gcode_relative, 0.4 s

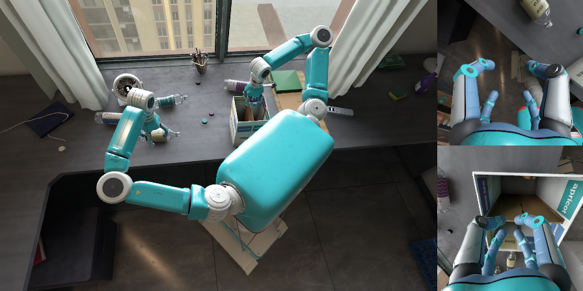R 315 -228 1009, 3 0 -100, -14 99 -1, 24, tips 0 -19 123, 19 0 123, 0 19 123, -19 0 123. L 434 247 1081, 0 0 -100, 72 -70 0, 70, tips 0 42 123, 42 0 123, 0 -42 123, -41 0 123. Base. Camera -107 458 1930, 33 -37 -87, -70 -71 4

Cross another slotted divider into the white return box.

T1 G91 G1 X0.2 Y0.3 Z22.9 A0.0 B0.0 C0.0 S23.9
T2 G91 G1 X0.0 Y0.0 Z0.0 A0.0 B0.0 C0.0 S69.4
